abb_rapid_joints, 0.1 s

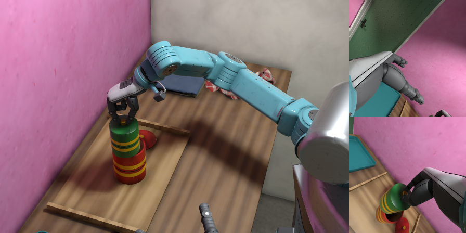R joints 110 52 -63 95 68 -94 43, 604 -311 1075, 3 0 -100, 99 -12 2, 4, tips 14 33 124, 16 58 126, 7 45 63. L joints 84 49 -12 132 63 -79 124, 490 180 1281, 43 -90 -5, -90 -43 3, 96, tips 15 12 123, 21 -106 124, 4 -106 125. Torso joints 190. Base. Camera 517 633 1906, -4 -75 -66, -100 4 1
T_ROB_R: MoveAbsJ [109.6,52.3,-63.1,95.1,67.8,-94.4,43.4], vmax, fine, tool0;
T_ROB_R: g_MoveTo 3.5;
T_ROB_R: Set_thumb [14.5,32.9,124.1];
T_ROB_R: Set_index [15.9,57.9,125.6];
T_ROB_R: Set_middle [6.7,44.8,62.7];
T_ROB_L: MoveAbsJ [84.2,49.3,-11.9,131.6,63.3,-79.4,124.3], vmax, fine, tool0;
T_ROB_L: g_MoveTo 96.0;
T_ROB_L: Set_thumb [15.1,11.9,123.1];
T_ROB_L: Set_index [21.2,-105.6,124.3];
T_ROB_L: Set_middle [4.1,-106.1,125.3];
Set_torso [190.4];
Set_base [0.0,0.0,0.0];

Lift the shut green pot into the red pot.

T_ROB_R: MoveAbsJ [108.5,55.6,-62.8,95.5,66.5,-94.4,43.4], vmax, fine, tool0;
T_ROB_R: g_MoveTo 0.0;
T_ROB_R: Set_thumb [20.3,61.8,111.1];
T_ROB_R: Set_index [20.8,29.8,111.6];
T_ROB_R: Set_middle [6.7,44.6,62.8];
T_ROB_L: MoveAbsJ [84.1,49.3,-11.8,131.7,63.4,-79.5,124.4], vmax, fine, tool0;
Set_base [-0.1,0.1,0.0];
